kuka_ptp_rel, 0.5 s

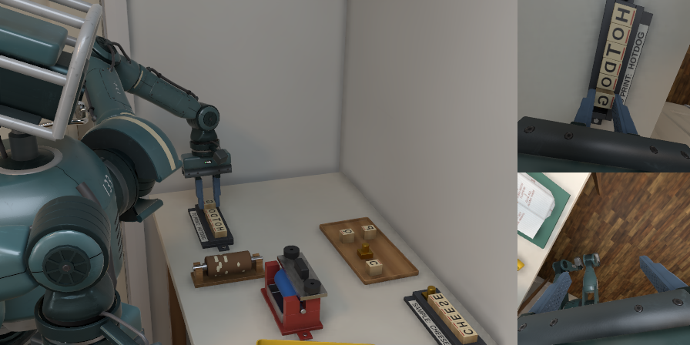R joints 151 58 -127 99 -59 103 -145, 396 -332 331, 0 0 -100, 0 -100 0, 110. L joints 62 146 -108 101 120 -55 -110, -26 613 43, 10 -10 -99, -75 -66 -1, 27. Torso joints 337. Base. Camera 744 -711 830, -39 82 -42, 90 43 0

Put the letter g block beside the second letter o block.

L: PTP_REL {A1 0.71, A2 -0.93, A3 -1.42, A4 0.14, A5 -0.84, A6 1.42, A7 0.72}
L: GRIP(21.1)
